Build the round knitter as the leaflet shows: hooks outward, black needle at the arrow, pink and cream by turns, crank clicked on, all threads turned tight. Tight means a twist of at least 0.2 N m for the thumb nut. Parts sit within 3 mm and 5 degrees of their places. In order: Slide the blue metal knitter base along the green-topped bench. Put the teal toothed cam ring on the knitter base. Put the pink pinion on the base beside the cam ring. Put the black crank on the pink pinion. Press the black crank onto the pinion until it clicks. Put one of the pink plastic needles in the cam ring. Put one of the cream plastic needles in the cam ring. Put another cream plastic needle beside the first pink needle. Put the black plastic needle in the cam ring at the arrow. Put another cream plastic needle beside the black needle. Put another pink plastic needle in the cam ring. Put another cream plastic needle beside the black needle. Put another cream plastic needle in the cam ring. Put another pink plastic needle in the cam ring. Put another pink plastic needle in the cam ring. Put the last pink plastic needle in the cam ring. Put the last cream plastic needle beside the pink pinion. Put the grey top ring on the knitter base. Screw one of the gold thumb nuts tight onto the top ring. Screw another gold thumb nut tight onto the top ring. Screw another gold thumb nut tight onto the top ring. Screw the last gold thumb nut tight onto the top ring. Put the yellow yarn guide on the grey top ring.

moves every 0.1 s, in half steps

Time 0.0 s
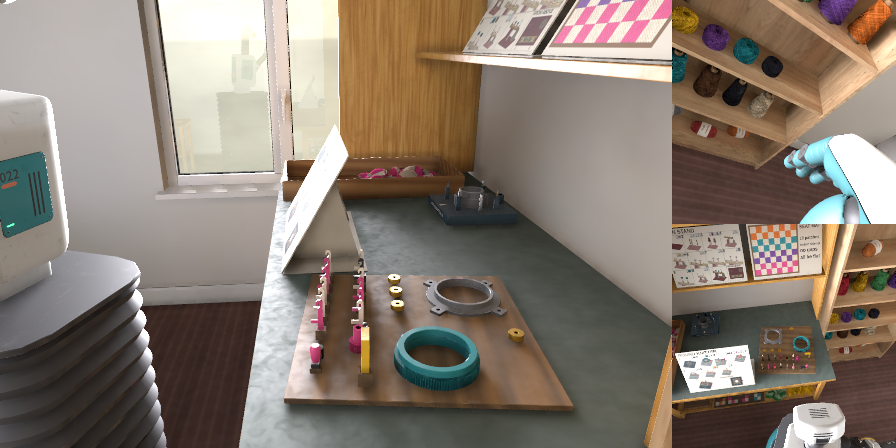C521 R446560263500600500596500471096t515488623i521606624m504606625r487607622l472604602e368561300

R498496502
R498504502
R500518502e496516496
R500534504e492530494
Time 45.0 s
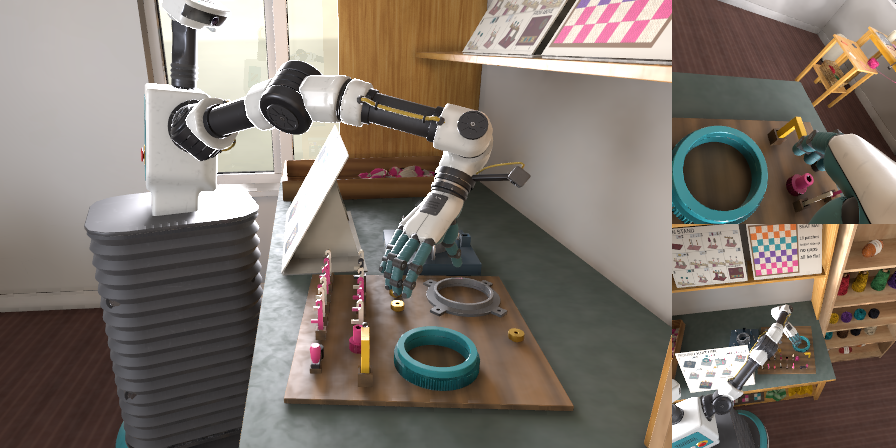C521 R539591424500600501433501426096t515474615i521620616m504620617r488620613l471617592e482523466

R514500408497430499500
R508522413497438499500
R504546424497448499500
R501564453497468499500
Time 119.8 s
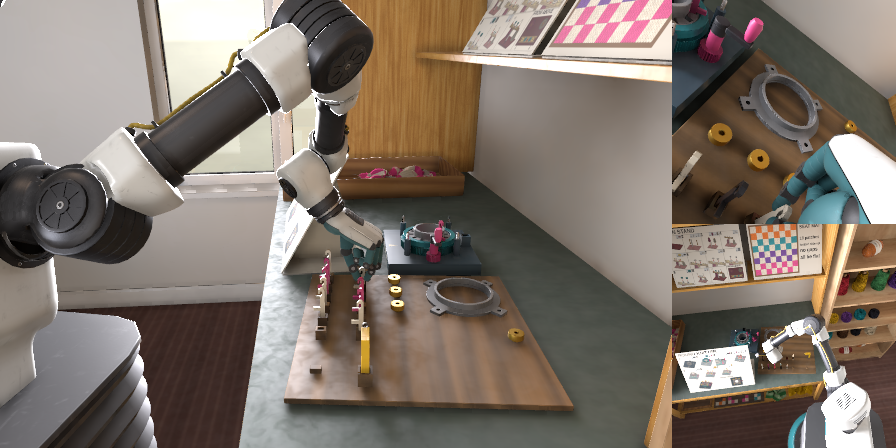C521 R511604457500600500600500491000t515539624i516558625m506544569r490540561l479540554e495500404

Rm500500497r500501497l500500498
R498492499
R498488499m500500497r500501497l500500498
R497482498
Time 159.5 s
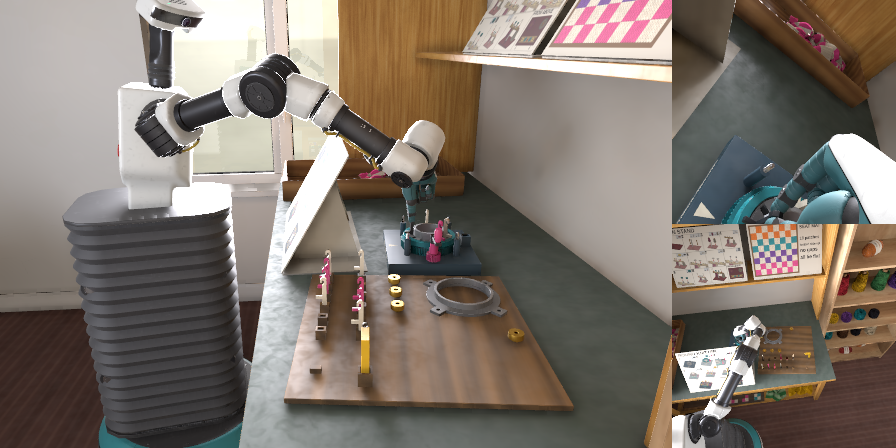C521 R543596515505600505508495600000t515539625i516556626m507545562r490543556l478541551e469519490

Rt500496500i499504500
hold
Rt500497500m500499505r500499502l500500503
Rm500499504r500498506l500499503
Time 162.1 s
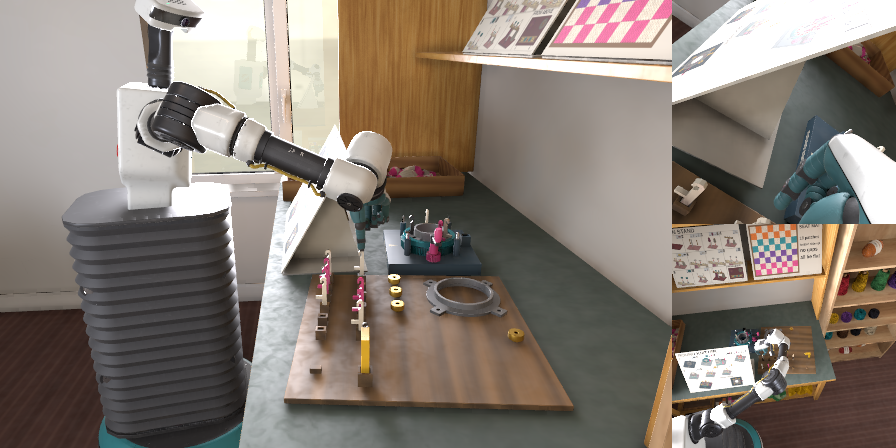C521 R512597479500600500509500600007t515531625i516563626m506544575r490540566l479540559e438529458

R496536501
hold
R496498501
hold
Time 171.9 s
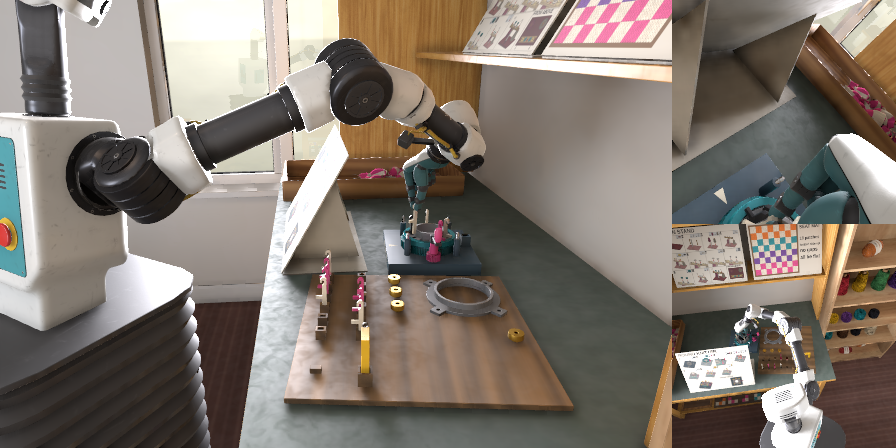C521 R544586510498600504462496592000t515536625i517551625m506545563r489543556l478541551e505514432

hold
hold
hold
R498500502498500498500
R497504503497498497500
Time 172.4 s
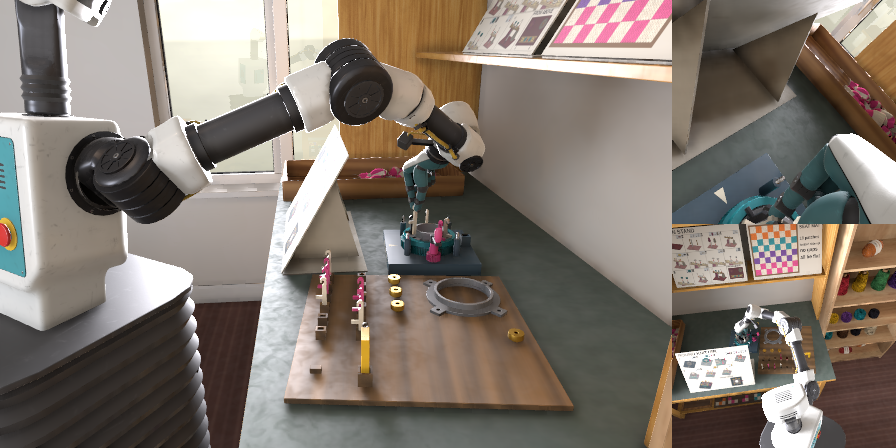C521 R544587510498600504462496592000t515536625i517551625m506545563r489543556l478541551e505514432

R497506505497498495500
R497506503497498497500
R498506502
R498506500
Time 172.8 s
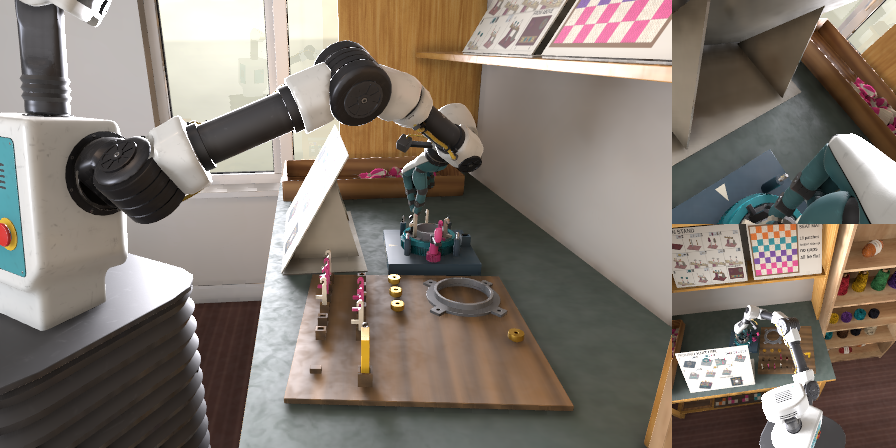C521 R544589511500600501461499592000t515536625i517551625m506545563r489543556l478541551e505515435

R498508500
R496508499
R496508499
R496508499
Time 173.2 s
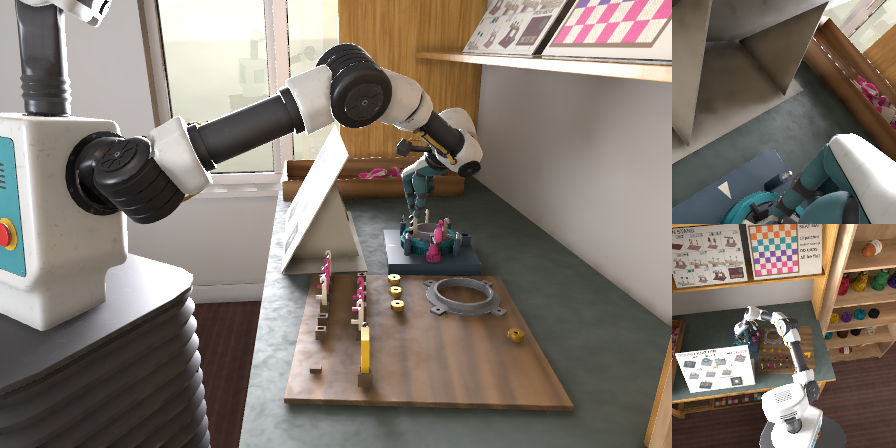C521 R544591511500600501461499592000t515536625i517551625m506545563r489543556l478541551e505516435

R497508497
R497508497
R496506499
R496508499
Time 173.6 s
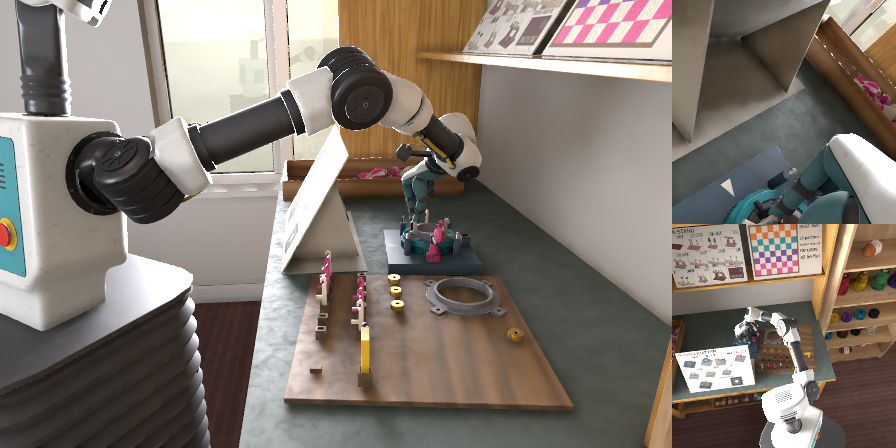C521 R544593511500600501461499592000t515536625i517551625m506545563r489543556l478541551e505517435

R496508499
R498508500
R498508500
R498506500
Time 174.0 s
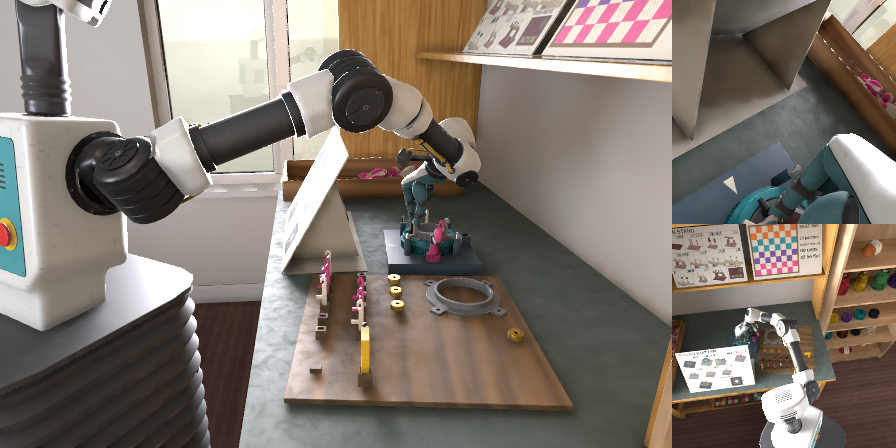C521 R544596511500600501461499592000t515537625i517551625m506545563r489543556l478541551e505518436

R496502499
R496496499
hold
hold
hold
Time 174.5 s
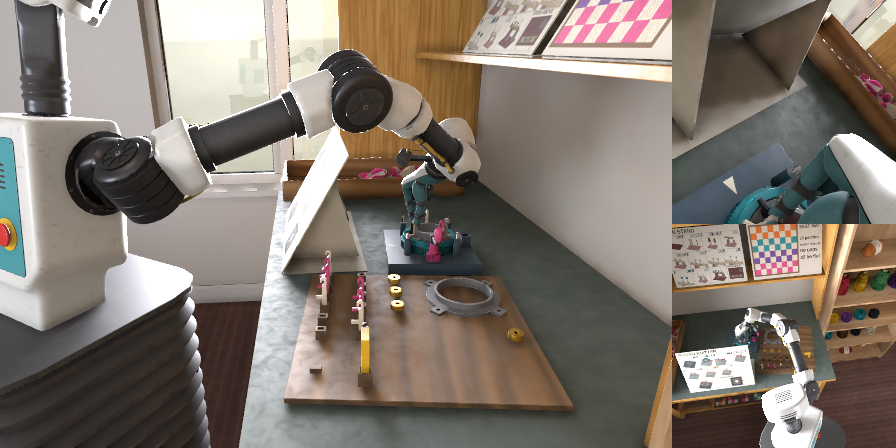C521 R544596511500600501461499592000t515537625i517551625m506545563r489543556l478541551e505518436

R497496497
hold
Rt502510497i501496499
Rt500502500i500499500
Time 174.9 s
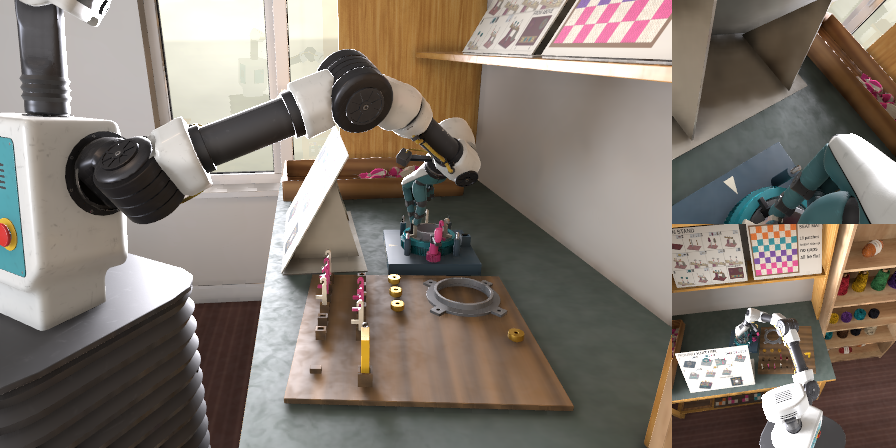C521 R544596511500600501461499592000t515537625i517552626m506545563r489543556l478541551e505518436

Rt500498500i500501500
Rt500496500i499503501
Rt500494500i499507501m500500501r500499501l500500501
Rt500493499i498513500m500499505r500498504
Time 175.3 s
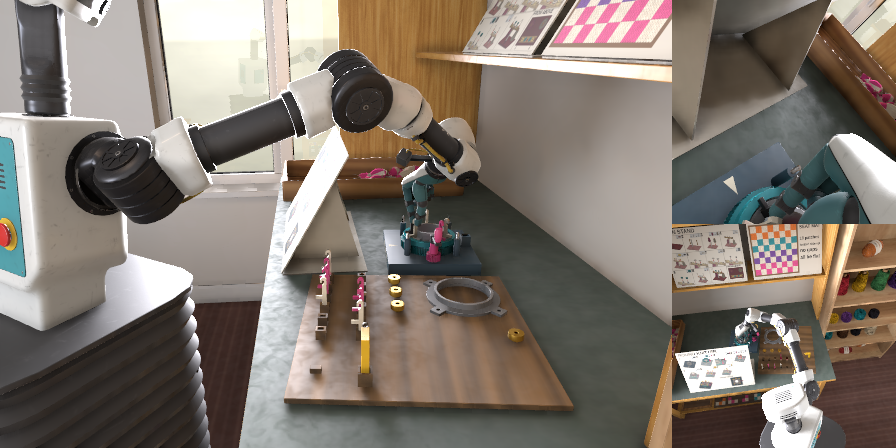C521 R544596511500600501461499592001t515533625i517553626m506545563r490543556l478541551e505518436

Rt500496499i499510499m500498507r500499503l501498505
Rt500502500i500504499m500498505r500498506l501499503
Rt500505500i499504500m500498504r500500504l501497504
Ri499504501m500499503r500500504l501498503
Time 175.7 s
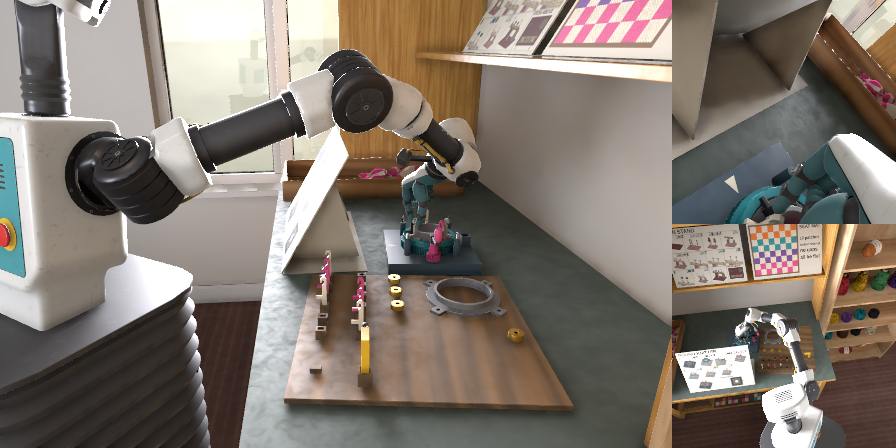C521 R544596511500600501461499592004t515531624i516558625m506542570r490541562l478540555e505518436

R498490502t500502500m500500502r500500502l501499503
R498474502i499505501m500501502r500500502
R498460500i499505501r500500502
R496466499i499505501m500501502r500500502l500501501
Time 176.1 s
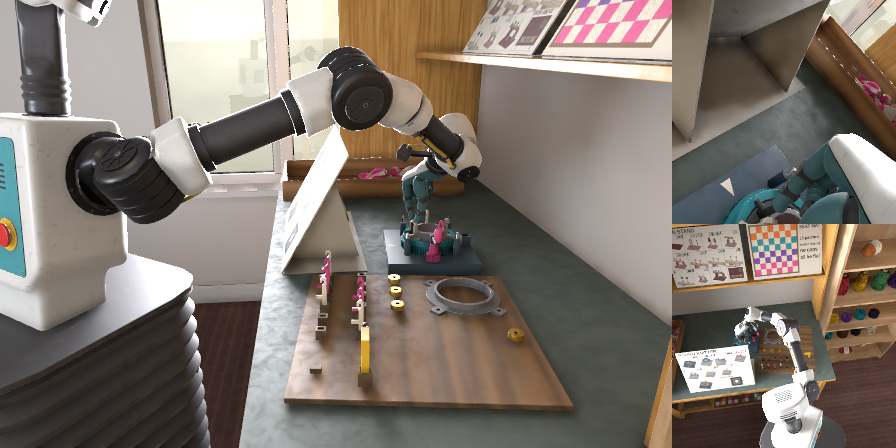C521 R544592511500600502461499592003t515533624i516561625m506543573r490541565l479538558e505516435

Ri500501500
Ri500498500r500499501
Rl500500501
Rt500497500i500501500
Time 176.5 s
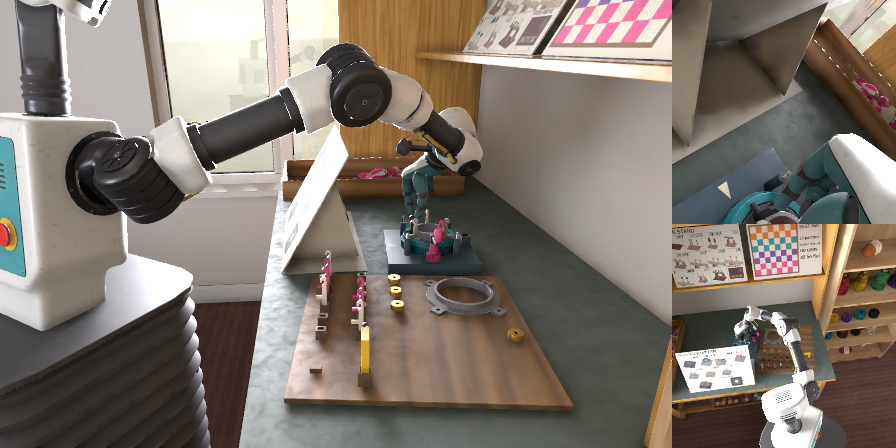C521 R544591511500600501461499592004t515533624i516561626m506543574r490540566l479539559e505516435

R490484488500488498500
R483468474500472498500
R475464455500452500500
R470476442500438500500
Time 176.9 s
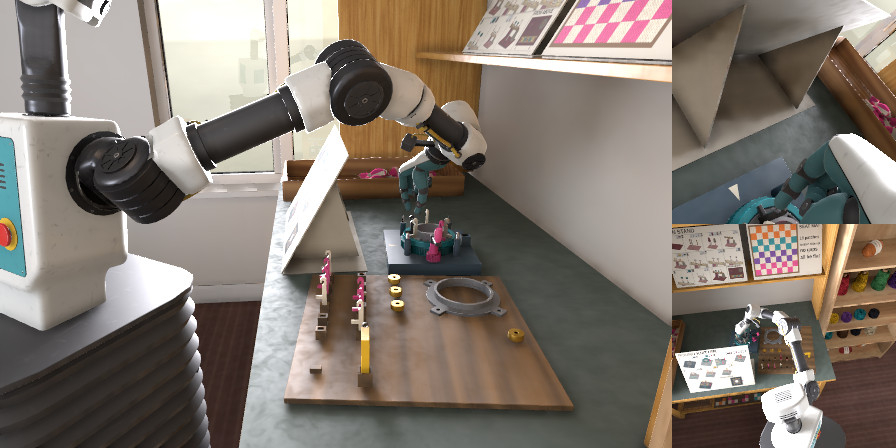C521 R542587507501600502446499584007t515530624i516563626m506543574r490540566l478539560e505514433

R466492431498430500500
R465496427498428500500
R463496426498428502500
R463496426498428502500
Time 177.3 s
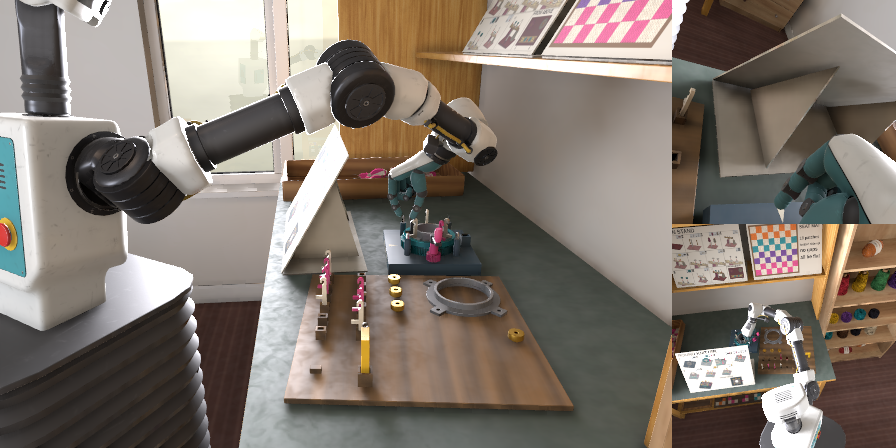C521 R536586493500600502414499551008t515530624i516563626m506543574r490540566l478539560e505515430

R461498426498428500500
R463498426498428500500
R463496428498428500500
R464496431498428502500
